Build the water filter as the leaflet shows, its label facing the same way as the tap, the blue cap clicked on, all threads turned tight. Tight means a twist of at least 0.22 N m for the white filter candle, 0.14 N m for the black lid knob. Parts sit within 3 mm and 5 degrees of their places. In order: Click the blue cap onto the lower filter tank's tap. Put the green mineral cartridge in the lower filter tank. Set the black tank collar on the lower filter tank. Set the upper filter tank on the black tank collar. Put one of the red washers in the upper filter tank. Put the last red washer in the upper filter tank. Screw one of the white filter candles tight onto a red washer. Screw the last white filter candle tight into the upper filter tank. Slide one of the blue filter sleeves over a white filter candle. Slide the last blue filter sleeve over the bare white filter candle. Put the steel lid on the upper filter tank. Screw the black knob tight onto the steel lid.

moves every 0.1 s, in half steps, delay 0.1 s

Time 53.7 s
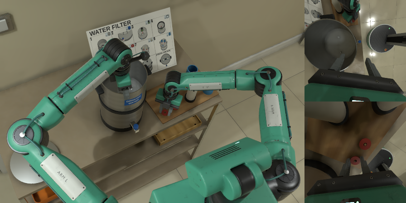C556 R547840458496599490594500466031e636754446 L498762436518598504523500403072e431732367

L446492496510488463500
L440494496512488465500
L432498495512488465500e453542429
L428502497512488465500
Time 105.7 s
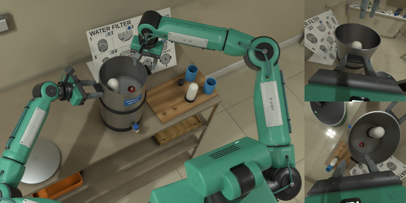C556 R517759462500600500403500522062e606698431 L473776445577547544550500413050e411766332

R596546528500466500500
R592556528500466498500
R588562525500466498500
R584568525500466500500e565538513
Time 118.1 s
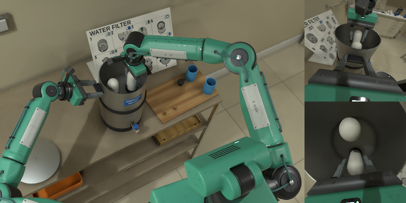C556 R506786463500600500439500579054e592706431 L473776445577547544550500413050e411766332

R502500498500390498500
R502500498500390498500
R504500498500392500500
R504498498500392500500
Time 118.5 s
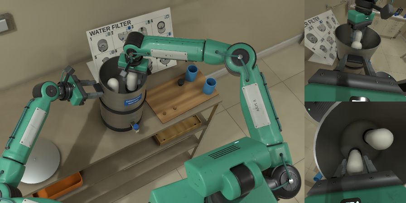C556 R506786463501600500402501521054e593711434 L473776445577547544550500413050e411766332

R504498498500390500500
R502498500500390500500e501522508
R504500500500392500500
R502498498500392500500
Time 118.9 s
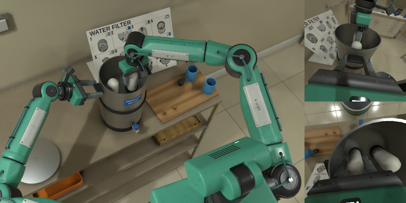C556 R506786463500600500423500436054e595715437 L473776445577547544550500413050e411766332

R502498498500392500500
R502498498500392500500
R502498498500390500500
R504500498500390500500e497518506
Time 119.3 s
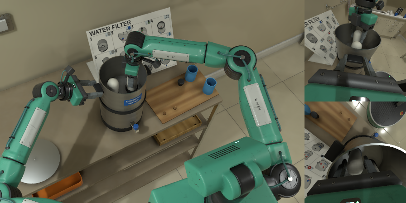C556 R506786463500600500492500400054e597720439 L473776445577547544550500413050e411766332

R504500498500390500500
R504498498500390500500
R502498498500392500500
R502498498500392500500
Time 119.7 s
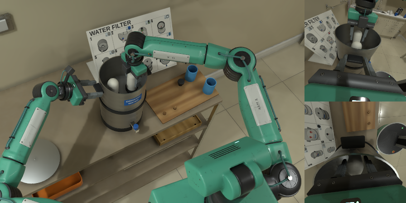C556 R506786463500600500567500426054e597723440 L473776445577547544550500413050e411766332

R502498498500390500500
R504500498500390498500
R504500498500390498500e494512501
R502498498500390500500
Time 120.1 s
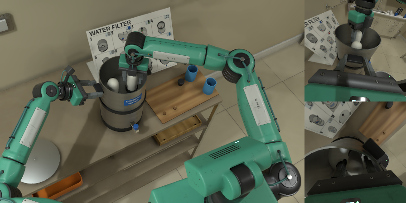C556 R506786463500600500600500496054e598727441 L473776445577547544550500413050e411766332

R502498498500392500500
R504498498500396500500
R502498498500418500500
R502498498500444500500
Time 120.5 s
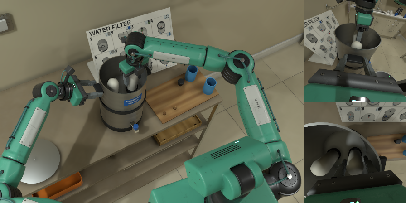C556 R506786463500600500574500567054e598729442 L473776445577547544550500413050e411766332

R502498498500472500500
hold
hold
R502498498500500500460
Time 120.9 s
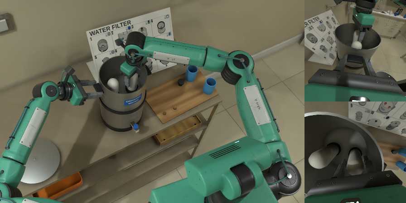C556 R506786463500600500561500579054e598730442 L473776445577547544550500413050e411766332

R502498498500500500460
R502498498500500500460
R502498498500500500490
R502498498500508500490
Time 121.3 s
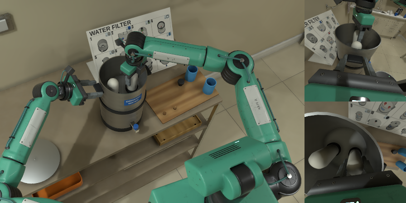C556 R506786463500600500561500579044e598730442 L473776445577547544550500413050e411766332

R502498498500544500490
R502498498502584500500e494490495
R502498498502606500500
R502498498502610500500
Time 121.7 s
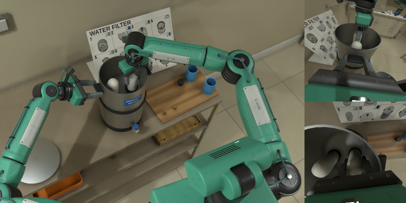C556 R506786463500600500583500556044e598729441 L473776445577547544550500413050e411766332

R504498498502608502500
R504498498502608502500e492486497
R504498498502610500500
R502498498502610500500
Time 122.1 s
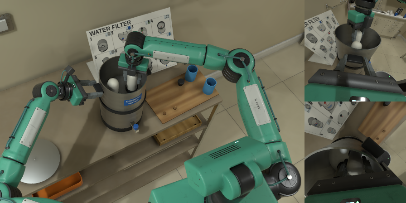C556 R506786463500600499596499470044e598726441 L473776445577547544550500413050e411766332

R504498498502610500500
R504498498502610500500e495484493
R504498498502610500500
R504498498502608500500
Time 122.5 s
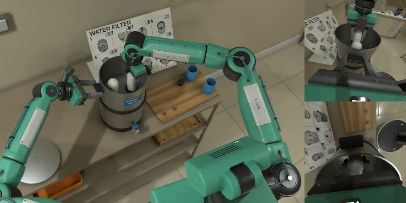C556 R506786463500600499545499410044e597723440 L473776445577547544550500413050e411766332

R504496498502608500500
R504496498502610500500
R504496498502610500500e489480491
R504496498502608500500
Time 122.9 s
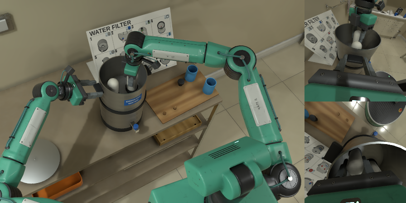C556 R506786463500600499466499406044e597720439 L473776445577547544550500413050e411766332

R502496498502608500500
R502496498502610500500
R502496498502610500500
R502496496502610500500e485476486
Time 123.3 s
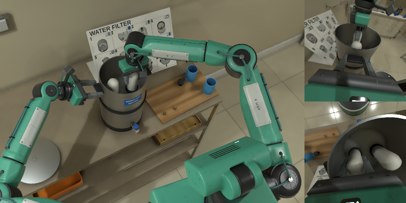C556 R506786463500600499414499449044e596716437 L473776445577547544549500413050e411766332

R502496496502608500500
R502496496502608500500
R502496498502610500500
R502496498500610500500
